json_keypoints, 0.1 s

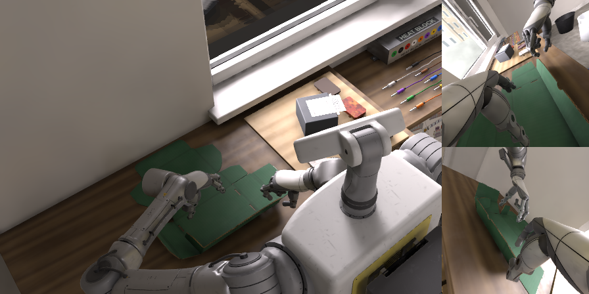R 444 -134 861, 22 14 -96, 83 49 26, 16, tips 16 28 122, 18 74 123, 7 47 80, -11 44 72. L 576 26 869, -3 -8 -100, -15 99 -8, 104, tips 9 11 133, 26 -113 135, 7 -113 135, -11 -44 71. Base. Camera -392 584 2383, 55 -36 -75, -62 -78 -8
{"right": {"points": [416.9, -150.6, 976.4, 428.5, -142.5, 855.9, 458.7, -124.8, 865.4], "thumb": [15.9, 27.9, 122.2], "index": [17.5, 73.9, 123.4], "middle": [7.1, 46.7, 80.2], "ring": [-10.6, 43.6, 71.6]}, "left": {"points": [580.1, 35.8, 988.4, 567.1, 87.0, 864.1, 585.7, -35.0, 873.5], "thumb": [8.7, 10.6, 132.9], "index": [25.6, -112.5, 134.6], "middle": [6.8, -112.8, 135.5], "ring": [-10.5, -43.5, 70.9]}, "base": [0.0, 0.0, 0.000]}

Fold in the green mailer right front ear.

{"right": {"points": [417.3, -149.6, 976.6, 429.0, -141.4, 856.1, 458.9, -123.8, 865.6], "thumb": [15.2, 28.0, 122.1], "index": [17.0, 73.8, 124.2], "middle": [7.2, 46.7, 80.5], "ring": [-11.3, 43.1, 71.3]}, "left": {"points": [570.2, 31.8, 972.6, 567.8, 87.2, 849.5, 585.7, -35.0, 856.2], "thumb": [8.2, 10.6, 132.8], "index": [25.6, -112.4, 134.6], "middle": [6.8, -113.1, 135.4], "ring": [-10.5, -43.4, 70.3]}}
